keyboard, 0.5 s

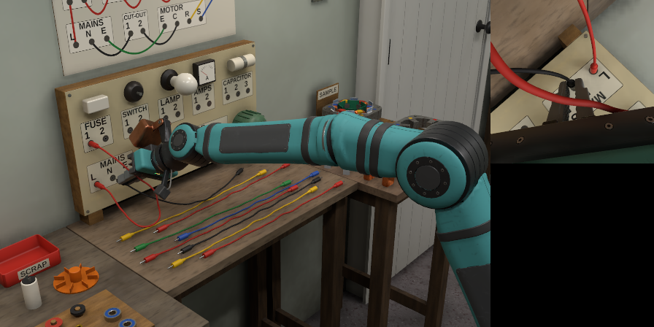R -303 614 1279, -78 52 35, -61 -50 -62, 10. Base. Camera 723, -1 41 91, 100 3 0

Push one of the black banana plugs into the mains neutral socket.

> a8 w8 x10
